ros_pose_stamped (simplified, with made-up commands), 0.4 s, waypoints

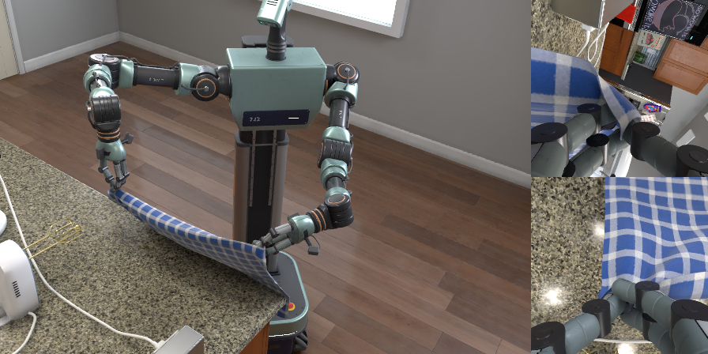R 423 -525 1144, 5 -1 -100, 63 77 3, 0, tips 0 -4 145, 12 3 147, -12 8 147. L 727 -152 1143, 28 -94 -19, 34 -9 94, 0, tips 0 6 146, 12 -5 149, -12 2 146. Camera 1742 -362 2061, -81 17 -56, 17 98 6
right_pose: {position: {x: 0.4231, y: -0.5253, z: 1.1438}, orientation: {x: 0.338, y: 0.941, z: 0.006, w: 0.027}}
right_gripper: {position: 0.0000}
right_thumb: {thumb_x: 0.0000, thumb_y: -0.0039, thumb_z: 0.1453}
right_index: {index_x: 0.0115, index_y: 0.0025, index_z: 0.1466}
right_middle: {middle_x: -0.0115, middle_y: 0.0076, middle_z: 0.1474}
left_pose: {position: {x: 0.7275, y: -0.1522, z: 1.1426}, orientation: {x: 0.737, y: 0.229, z: -0.005, w: 0.636}}
left_gripper: {position: 0.0000}
left_thumb: {thumb_x: 0.0000, thumb_y: 0.0062, thumb_z: 0.1458}
left_index: {index_x: 0.0115, index_y: -0.0055, index_z: 0.1486}
left_middle: {middle_x: -0.0115, middle_y: 0.0020, middle_z: 0.1459}

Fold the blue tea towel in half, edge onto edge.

right_pose: {position: {x: 0.4550, y: -0.5569, z: 1.1742}, orientation: {x: 0.321, y: 0.941, z: 0.030, w: 0.107}}
right_gripper: {position: 0.0001}
right_thumb: {thumb_x: 0.0000, thumb_y: 0.0014, thumb_z: 0.1425}
right_index: {index_x: 0.0115, index_y: -0.0023, index_z: 0.1443}
right_middle: {middle_x: -0.0115, middle_y: 0.0005, middle_z: 0.1444}
left_pose: {position: {x: 0.7386, y: -0.1648, z: 1.1748}, orientation: {x: 0.724, y: 0.250, z: -0.016, w: 0.642}}
left_gripper: {position: 0.0003}
left_thumb: {thumb_x: 0.0000, thumb_y: -0.0068, thumb_z: 0.1395}
left_index: {index_x: 0.0115, index_y: 0.0099, index_z: 0.1424}
left_middle: {middle_x: -0.0115, middle_y: 0.0089, middle_z: 0.1423}
